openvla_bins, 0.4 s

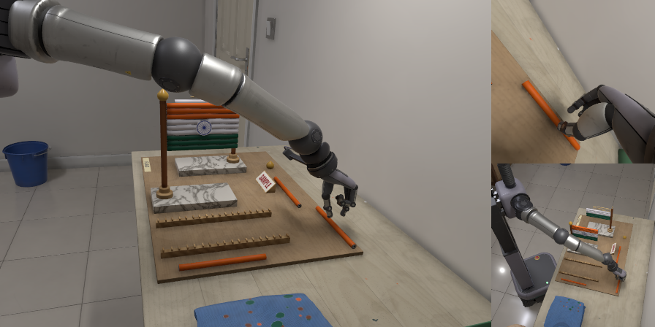R 205 110 853, -3 97 25, 96 -5 29, 10, tips 12 23 105, 13 56 105, 5 37 62, -9 34 55. Base. Camera 1257, 6 -92 -37

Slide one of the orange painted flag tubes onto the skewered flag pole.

127 148 135 129 127 125 34 128 128 128 128 128 128 128 128 128 128 128 128 128 128 128
